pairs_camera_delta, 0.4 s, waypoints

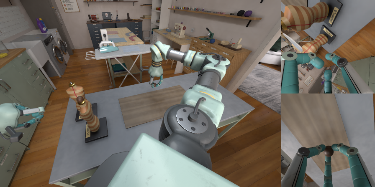R 96 -63 727, 0 74 68, 58 -55 60, 20, tips 0 -17 146, 16 9 146, -16 9 147. L -423 93 430, 10 14 98, -12 98 -13, 9, tips 0 0 147, 17 -9 108, -16 -10 108. Base. Head -59 42. Camera 602, 0 -74 -67

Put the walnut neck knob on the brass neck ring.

R: position x=-150 y=-15 z=-66 rotation rx=-0.4 ry=-16.8 rz=-15.3 grip=-14 thumb thumb_x=+0 thumb_y=+10 thumb_z=-4 index index_x=-14 index_y=-6 index_z=-7 middle middle_x=+15 middle_y=-9 middle_z=-9 | L: position x=+0 y=+0 z=+0 rotation rx=+0.1 ry=+0.1 rz=-0.1 grip=+1 thumb thumb_x=+0 thumb_y=+0 thumb_z=+0 index index_x=+0 index_y=+0 index_z=+0 middle middle_x=+0 middle_y=+0 middle_z=+0 | base forward=+0 left=+0 turn_left=+0.0
